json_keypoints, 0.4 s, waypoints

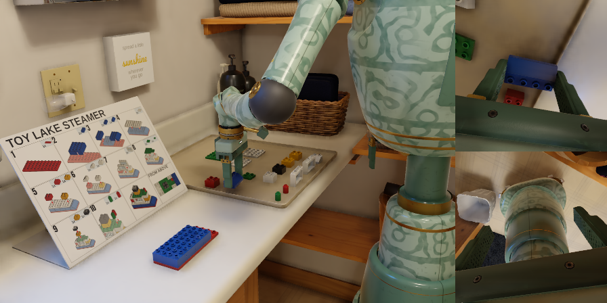R 250 -35 14, 0 0 -100, 0 -100 0, 110. L 171 459 45, 0 0 -100, -86 51 0, 63. Base. Camera -943 589 522, 94 -10 -34, -12 -99 -5
{"right": {"points": [250.5, -35.2, 134.4, 250.4, 29.8, 14.4, 250.4, -100.2, 14.5]}, "left": {"points": [170.3, 459.1, 164.6, 135.2, 479.7, 44.4, 206.3, 437.6, 44.8]}, "base": [0.0, 0.0, 0.000]}

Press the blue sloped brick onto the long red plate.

{"right": {"points": [250.4, -35.1, 134.5, 250.3, 29.9, 14.5, 250.4, -100.1, 14.5]}, "left": {"points": [108.0, 489.4, 172.4, 71.9, 491.7, 52.3, 144.4, 485.7, 52.5]}, "base": [0.1, -0.1, 0.000]}
